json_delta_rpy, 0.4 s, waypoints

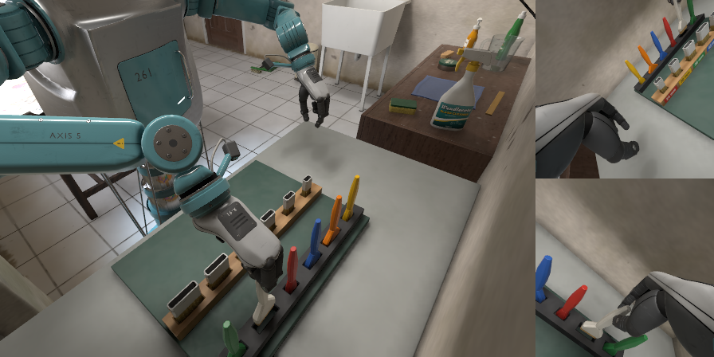R 602 -324 181, 9 -2 -100, 96 -26 9, 1, tips 15 34 124, 17 56 125, 7 44 69. L 501 166 158, 0 0 -100, -92 38 0, 14, tips 15 -26 124, 15 -68 125, 6 -43 74. Base. Camera 714 -502 562, -35 66 -67, 89 45 -3

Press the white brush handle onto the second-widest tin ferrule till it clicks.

{"right": {"position": {"x": -58.5, "y": 14.2, "z": 44.0}, "rotation": {"roll": 0.0, "pitch": 0.1, "yaw": 0.0}, "grip": 0.00, "thumb": {"thumb_x": 1.3, "thumb_y": 14.6, "thumb_z": -4.8}, "index": {"index_x": 1.9, "index_y": -14.0, "index_z": -5.2}, "middle": {"middle_x": 0.0, "middle_y": 0.1, "middle_z": -4.8}}, "left": {"position": {"x": -0.2, "y": 0.0, "z": 0.2}, "thumb": {"thumb_x": 0.2, "thumb_y": 0.1, "thumb_z": 0.0}, "index": {"index_x": -0.2, "index_y": 0.1, "index_z": 0.0}, "middle": {"middle_x": -0.4, "middle_y": -0.2, "middle_z": -0.2}}}
